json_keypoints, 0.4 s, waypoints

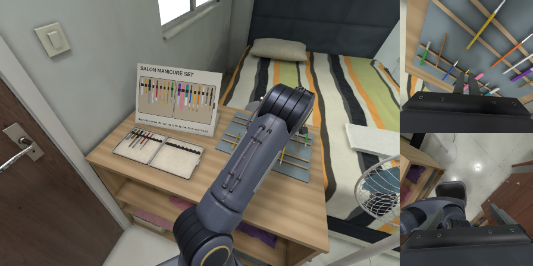R 241 -260 322, 0 0 -100, 0 -100 0, 110. L 583 498 71, 17 21 -96, -94 31 -10, 10. Base. Head 67 44. Camera 4 76 660, 28 66 -70, 92 -39 0
{"right": {"points": [241.3, -259.5, 441.9, 241.1, -194.5, 321.9, 241.1, -324.5, 321.9]}, "left": {"points": [562.6, 472.3, 186.6, 569.2, 502.3, 69.6, 597.2, 493.0, 72.6]}, "base": [0.0, 0.0, 0.000], "head": [1.174, 0.773]}

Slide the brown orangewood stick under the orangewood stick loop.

{"right": {"points": [241.3, -259.6, 441.9, 241.0, -194.5, 321.9, 241.0, -324.5, 321.9]}, "left": {"points": [647.4, 439.8, 174.9, 657.5, 475.8, 60.0, 680.6, 456.9, 59.9]}}
